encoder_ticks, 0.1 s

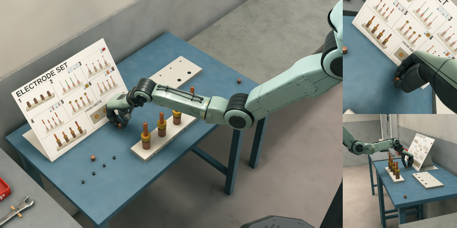R joints -19 32 61 -9 -58 16, 758 228 29, 0 0 -100, 99 10 0, 12, tips 20 40 149, 31 71 150, 8 72 150, -13 49 80. Torso joints 734. Base. Camera -164 1037 1402, 43 -52 -74, -77 -63 0
1828,2415,2747,1941,1389,2227,12,20,40,149,31,71,150,8,72,150,-13,49,80,734,0,0,2048

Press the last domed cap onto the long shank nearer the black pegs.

1828,2415,2730,1939,1407,2232,3,20,45,149,31,65,150,8,67,150,-13,49,79,734,0,0,2048
